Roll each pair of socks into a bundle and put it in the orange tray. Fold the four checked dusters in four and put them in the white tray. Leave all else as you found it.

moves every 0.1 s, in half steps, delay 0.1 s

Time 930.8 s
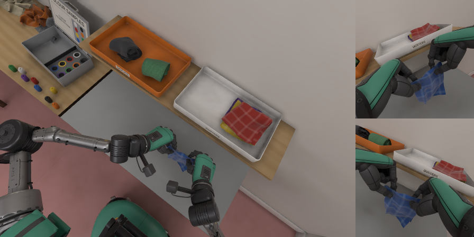C566 R531667284478590537546476586000t516540622i517555624m506545563r490543556l478542551e569683189 L517667295542590490433524430000t517464625i517449625m506455563r490457556l478458551e398652295

hold
R500500500
hold
hold
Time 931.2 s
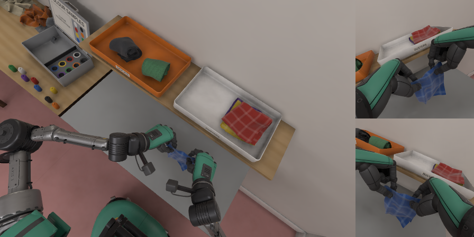C566 R531665284478590537546477586000t516540622i517555624m506545563r490543556l478542551e569681192 L516665295542590490433524430000t517464625i517449625m506455563r490457556l478458551e398651295

hold
hold
hold
hold
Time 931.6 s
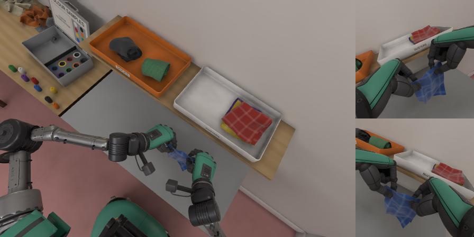C566 R531665284478590537546476586000t516540622i517555624m506545563r490543556l478542551e569681192 L516665295542590490433524430000t517464625i517449625m506455563r490457556l478458551e398651295

hold
R498484504 L498484504502500499500
R496466508502498499500 L496466508
R494450512 L493450515
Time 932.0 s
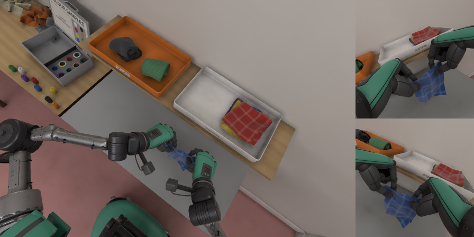C566 R531662285478590537546476586000t516540622i517555624m506545563r490543556l478542551e569680192 L516662295543590490433524430000t517464625i517449625m506455563r490457556l478458551e398650295

R493442515 L494442516500502500500e506476501
R493436517501500502500 L493438517e506474501
R494436519e493454536 L493438517e508478502
R496440522 L496440522e511478502
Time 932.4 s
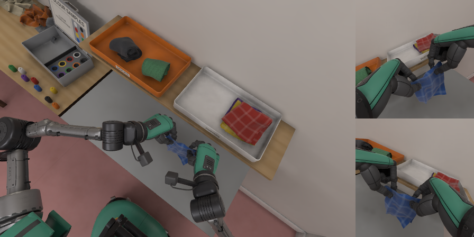C566 R530650288478590537545476586000t516540622i517555624m506545563r490543556l478542551e568673200 L515650299543590490433524430000t517464625i517449625m506455563r490457556l478458551e399646295

R498442528 L500444529e515484504
R502450535 L503448537e521486505
R507456541 L508456543e523488506
R515466546502500499500 L515466546e526490506
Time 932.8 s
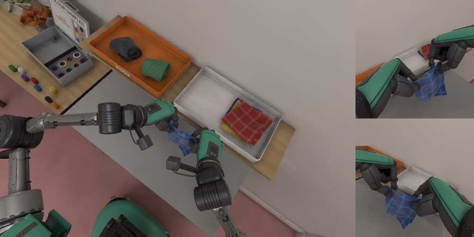C566 R530638295477590537545476586000t516540622i517555624m506545563r490543556l478542551e566663208 L515638306543590490433524430000t517464625i517449625m506455563r490457556l478458551e402642296

R521478548 L521480548e529494507
R528490551 L528490551e533494506
R532500553 L534500552502500499500
R535506554e493484507 L536508553
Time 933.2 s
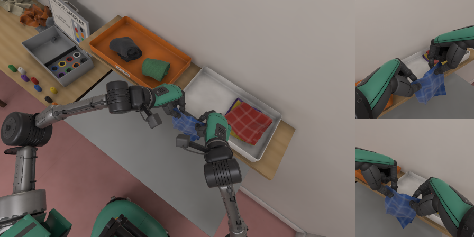C566 R534634305478590537545476586000t516540622i517555624m506545563r490543556l478542551e562657213 L519634315542590490432524430000t517464625i517449625m506455563r490457556l478458551e409640297

R534510552e501478502 L536512553
R538512551e499480503 L535512551
R540516550 L535514551
R537518550 L535518551
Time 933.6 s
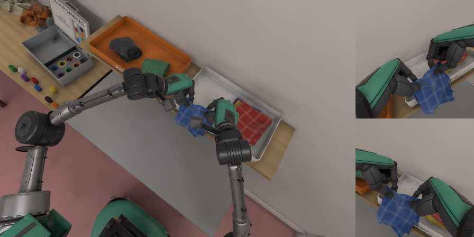C566 R542636316478590537545476586000t516540622i517555624m506545563r490543556l478542551e561653214 L527636327543590490432524431000t517464625i517449625m506455563r490457556l478458551e417641298

R534520549 L534520549
R534522549500500500500 L534522549500500500500
R534524549 L536524548498500501500
R535528547498502501500 L535528547
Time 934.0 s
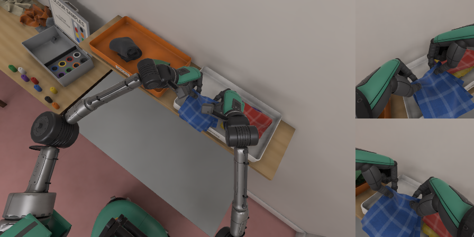C566 R551641329477590537545476586000t516540622i517555624m506545563r490543556l478542551e557650218 L536641339542590489432524431000t517464625i517449625m506455563r490457556l478458551e427642298

R532530543 L532530543498498501500
R526526538498500501500 L526526538498498501500
R519522528 L519520528499500503500
R510512515 L509512513
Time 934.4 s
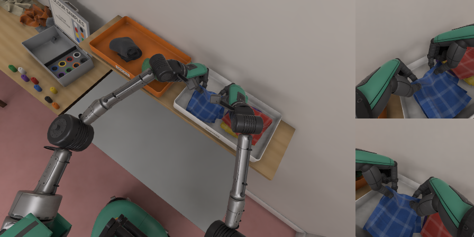C566 R557648337476591535545479587000t516540622i517555624m506545563r490543556l478542551e551646222 L543648348541591488432521430000t517464625i517449625m506455563r490457556l478458551e438642296

hold
L499498498
hold
hold
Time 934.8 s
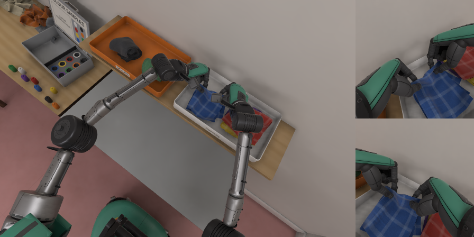C566 R558648339476591535545478587000t516540622i517555624m506545563r490543556l478542551e549645223 L543649349540591488432521430000t517464625i517449625m506455563r490457556l478458551e441642296

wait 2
R502500503500502500500t502521491i504479490 L502500503501500497500t501471487i505527485
R503502505502502499500t501510496i502489496m500500502r500499502l501499502 L505502507502498496500t500483493i503514493m500501503r500502502l501501502
R505504507503502498500t500494500i500505500m500500505r500497505l501499503 L506504508502498496500t498502498i499492499m500502507r501504505l501501503
R507504507503500498500t499485502i499513502m500499510r500499506l501498507 L506504508502500496500t497514500i497481500m500500508r500501506l501502507
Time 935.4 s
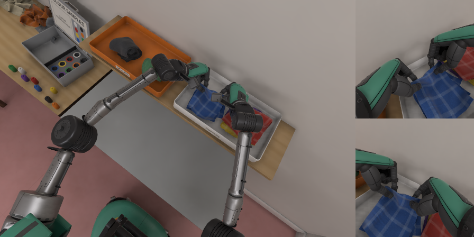C566 R559649339477590536546478586000t516540623i516555624m506545563r490543556l478542551e548644224 L544649350542590489432523430000t518463625i518449626m506456564r490457556l478458551e441642296

R507502510506500498500t499483502i498515502r500499505 L507502507504500495500t497516500i495479499m500500506r500501505
R507500510508500497500t499488501i498510501l500499504 L507500510508500494500i497485500m500500502l500501504
R507498510508500494500t500496500i499503500m500500502r500500502 L507498510508500494500t500505500i499495500m500500502r500500502
R508496512508500494500r500500502l500500502 L508494512507500493500t500501500i500500501m500500502r500500502l500500502
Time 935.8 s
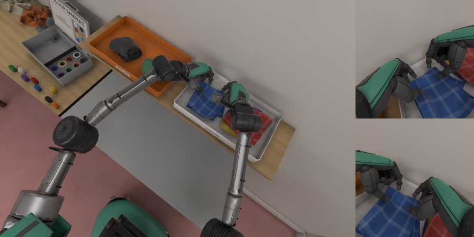C566 R560650342478589539546474585017t515524624i515569626m506544573r490541563l479539558e548645224 L546650352544589492433527431020t515477624i515428625m506456572r490460563l479461558e442644296

R508494512509500496500m500499501r500500502 L508492512505500494500r500500502e501498497
R507488510509500496500r500500502 L508490512505500494500r500500502e501494497
R505478504508500497500 L505478507505500494500m500500501
R502466499 L500466500
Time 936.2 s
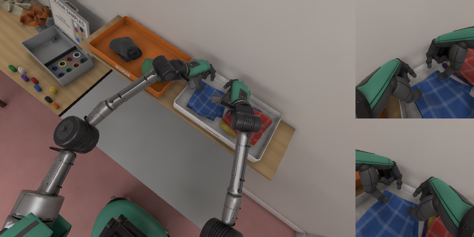C566 R562648344482587545545467583017t515524624i515569625m506543574r490541565l479539560e548646224 L548648355549587496435534432021t515478624i515428626m506457574r490460565l479461560e442643295

R498456487498500501500 L493456490500500500500
R495452475492502503500 L488454479496500505500
R496462459485506506500 L481462469490496514500
R498478448477508506500 L478478464485492520500
